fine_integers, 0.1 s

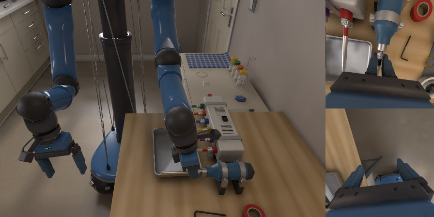R 653 -212 956, 21 13 -97, -21 -96 -18, 94. L 729 172 934, 6 25 -97, 98 -19 1, 17. Camera 1108 -27 1520, -76 19 -62, 23 97 1
65275,-21209,95587,-29514,3396,-2989,9400,72921,17172,93445,-22933,-18858,-3086,1662

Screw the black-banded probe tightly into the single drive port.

65259,-21183,95592,-29514,3393,-2993,9400,72928,17178,93382,-23316,-19437,-4150,2662
